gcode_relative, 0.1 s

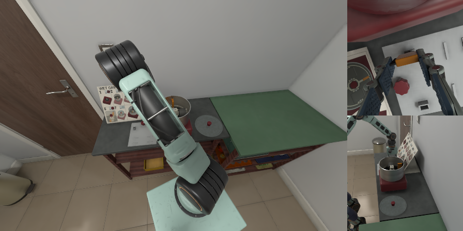R 536 40 75, -7 -20 -98, -95 32 1, 44. Base. Camera -8 102 713, 61 -27 -75, -41 -91 0

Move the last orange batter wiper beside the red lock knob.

G91 G1 X0.1 Y0.0 Z-1.7 A0.0 B0.0 C0.0 S34.9
